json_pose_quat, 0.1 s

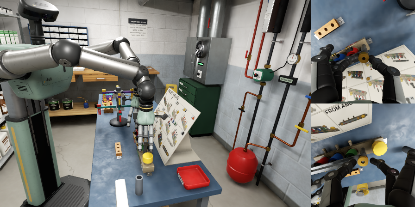R 688 -124 125, 1 0 -100, 28 -96 0, 33, tips 0 -26 145, 23 101 130, 0 24 147, -23 103 129. L 591 56 124, -1 -1 -100, 6 100 -1, 21, tips 0 22 145, 23 -77 145, 0 -17 146, -23 -80 144. Base. Camera 881 -814 564, -20 92 -35, 97 23 5
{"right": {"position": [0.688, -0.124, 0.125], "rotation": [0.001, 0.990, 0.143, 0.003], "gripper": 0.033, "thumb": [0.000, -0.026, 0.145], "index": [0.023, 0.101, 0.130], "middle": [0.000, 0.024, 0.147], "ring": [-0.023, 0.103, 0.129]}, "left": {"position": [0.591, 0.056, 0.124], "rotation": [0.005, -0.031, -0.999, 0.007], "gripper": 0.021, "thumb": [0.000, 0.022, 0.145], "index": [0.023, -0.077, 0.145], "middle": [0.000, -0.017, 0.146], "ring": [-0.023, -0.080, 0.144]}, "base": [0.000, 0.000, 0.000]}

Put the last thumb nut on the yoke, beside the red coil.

{"right": {"position": [0.689, -0.124, 0.125], "rotation": [0.001, 0.990, 0.142, 0.004], "gripper": 0.029, "thumb": [0.000, -0.023, 0.145], "index": [0.023, 0.103, 0.129], "middle": [0.000, 0.021, 0.147]}, "left": {"position": [0.591, 0.056, 0.123], "rotation": [0.007, -0.087, -0.996, 0.011], "gripper": 0.006, "thumb": [0.000, 0.015, 0.143], "index": [0.023, -0.078, 0.145], "middle": [0.000, -0.009, 0.143], "ring": [-0.023, -0.080, 0.145]}}
